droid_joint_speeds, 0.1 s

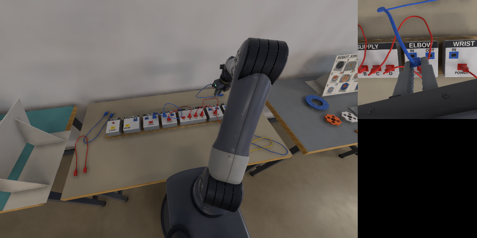R joints 25 44 73 9 54 -44, 575 -203 195, 20 5 -98, 25 -97 0, 15. Torso joints 574. Base. Head -10 54. Camera 13 140 770, 58 -10 -81, -18 -98 0

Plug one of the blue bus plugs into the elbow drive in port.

[0.02, -0.17, 0.73, 0.56, -1.02, -0.03, 1.00, 0.000, 0.000, 0.000, 0.00, 0.00, 0.00]
